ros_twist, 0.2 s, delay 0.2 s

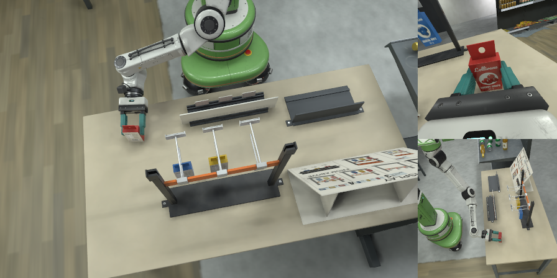R 733 -479 820, 96 -18 -23, -18 -98 0, 54. Base. Camera 1240 -252 1842, -38 3 -92, 19 98 -5

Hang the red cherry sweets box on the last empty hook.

twist: {linear: {x: 0.041, y: 0.198, z: 0.076}, angular: {x: 0.00, y: -0.01, z: 0.09}}
gripper: {position: 0.045}
cmd_vel: {linear: {x: 0.000, y: 0.000}, angular: {z: 0.00}}
